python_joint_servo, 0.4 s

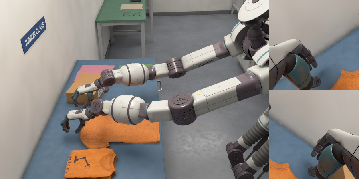R joints 84 13 -41 48 21 -40 23, 1090 -132 873, 34 3 -94, 94 8 34, 30, tips 22 32 154, 30 83 154, 5 83 155. L joints 100 17 -87 45 40 -30 49, 1097 111 868, 34 -3 -94, -94 9 -34, 30, tips 22 -32 153, 30 -83 155, 6 -83 155. Torso joints 454. Base. Camera 687 1425 1892, 3 -86 -51, -100 -2 -4
right.servo_j([1.469, 0.225, -0.724, 0.845, 0.374, -0.702, 0.408])
right.gripper.move(0.030)
right.move_thumb(0.022, 0.032, 0.154)
right.move_index(0.030, 0.083, 0.154)
right.move_middle(0.005, 0.083, 0.155)
left.servo_j([1.747, 0.302, -1.518, 0.779, 0.704, -0.519, 0.854])
left.gripper.move(0.030)
left.move_thumb(0.022, -0.032, 0.153)
left.move_index(0.030, -0.083, 0.155)
left.move_middle(0.006, -0.083, 0.155)
torso.move(0.454)
base.move(0.000, 0.000, 0.000)

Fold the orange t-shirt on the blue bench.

right.servo_j([1.488, 0.237, -0.717, 0.887, 0.386, -0.755, 0.403])
right.gripper.move(0.031)
right.move_thumb(0.022, 0.033, 0.154)
right.move_index(0.030, 0.084, 0.154)
left.servo_j([1.786, 0.323, -1.537, 0.823, 0.736, -0.552, 0.854])
left.move_thumb(0.022, -0.033, 0.153)
